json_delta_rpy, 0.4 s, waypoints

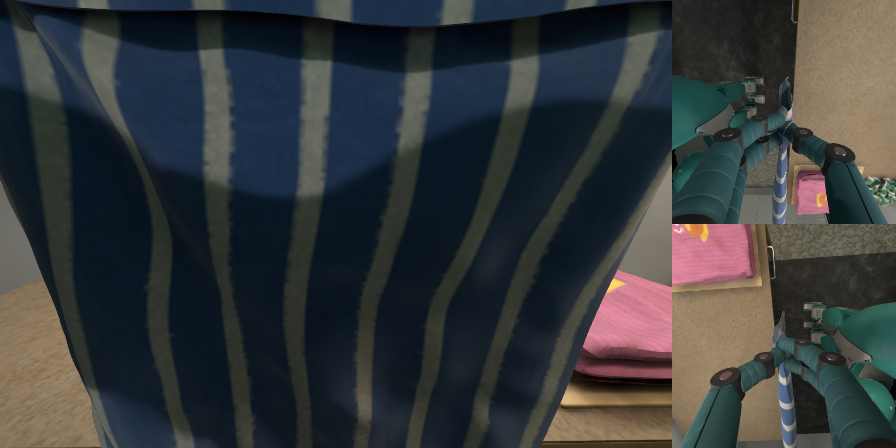R 311 -172 1185, 0 0 -100, -100 0 0, 0, tips 0 -6 144, 12 2 147, -12 7 144. L 310 162 1187, 1 0 -100, 100 -1 1, 0, tips 0 7 145, 12 -7 146, -12 -6 146. Base. Head 0 17. Camera 202 0 1092, 95 0 -30, 0 -100 0

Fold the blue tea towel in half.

{"right": {"position": {"x": 0.1, "y": 0.1, "z": -1.1}, "rotation": {"roll": 0.1, "pitch": -0.1, "yaw": 0.0}, "thumb": {"thumb_x": 0.0, "thumb_y": 11.5, "thumb_z": -5.9}, "index": {"index_x": 0.0, "index_y": -13.4, "index_z": -6.5}, "middle": {"middle_x": 0.0, "middle_y": -2.6, "middle_z": -1.2}}, "left": {"position": {"x": 0.4, "y": -0.4, "z": -1.6}, "rotation": {"roll": -0.1, "pitch": 0.0, "yaw": 0.0}, "thumb": {"thumb_x": 0.0, "thumb_y": -15.4, "thumb_z": -8.0}, "index": {"index_x": 0.0, "index_y": 10.5, "index_z": -4.3}, "middle": {"middle_x": 0.0, "middle_y": 11.9, "middle_z": -5.4}}, "base": {"forward": 0.2, "left": -0.1, "turn_left": 0.0}, "head": {"pan": -0.1, "tilt": 0.1}}
